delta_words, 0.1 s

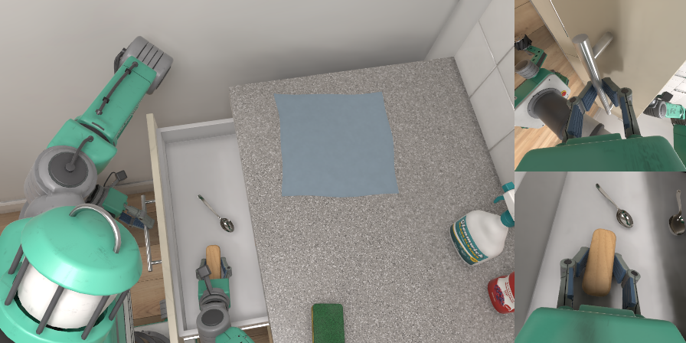R -69 1268 250, -7 63 78, 100 0 9, 36. L -241 1257 347, 78 55 -30, 60 -79 11, 9. Camera 1289, 3 93 37, 100 -3 0

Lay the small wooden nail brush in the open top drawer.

R left 1 near 1 open 18 L near 1 tipaway 0 close 9
